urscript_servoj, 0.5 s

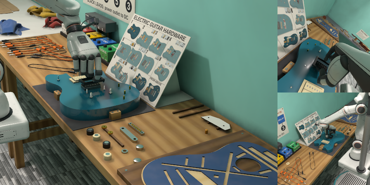R joints -17 -5 129 -66 84 97, 450 -36 877, 1 -5 -100, 9 -99 5, 23, tips 24 36 155, 24 97 156, 9 63 89, -15 61 80, -31 59 72. Torso joints 381. Base. Camera -66 -1515 1520, 40 82 -41, 90 -43 2
servoj([-0.2937, -0.0929, 2.2533, -1.1528, 1.4686, 1.6914])
rq_move(212)
set_thumb([0.024, 0.036, 0.155])
set_index([0.024, 0.097, 0.156])
set_middle([0.009, 0.063, 0.089])
set_ring([-0.015, 0.061, 0.080])
set_little([-0.031, 0.059, 0.072])
set_torso([0.381])
set_base([0.000, 0.000, 0.0000])

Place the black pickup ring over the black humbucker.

servoj([-0.2938, -0.0941, 2.2648, -1.1369, 1.4596, 1.6922])
rq_move(240)
set_thumb([0.024, 0.042, 0.153])
set_index([0.025, 0.090, 0.154])
set_middle([0.009, 0.063, 0.090])
set_ring([-0.014, 0.060, 0.080])
set_base([0.000, 0.000, -0.0002])
